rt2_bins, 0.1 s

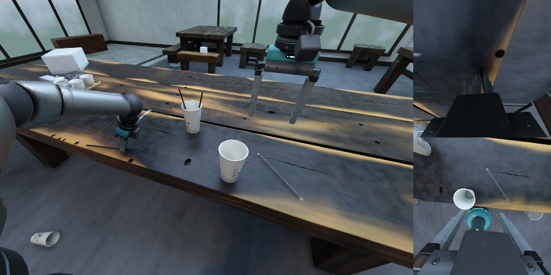R 435 -13 275, 0 0 -100, 0 -100 0, 80. L 410 497 25, -7 45 -89, -98 -17 -1, 6. Camera 90 28 474, 71 25 -65, 33 -94 0

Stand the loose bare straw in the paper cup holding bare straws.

0 128 128 128 128 128 128 0 134 123 141 118 124 131 231
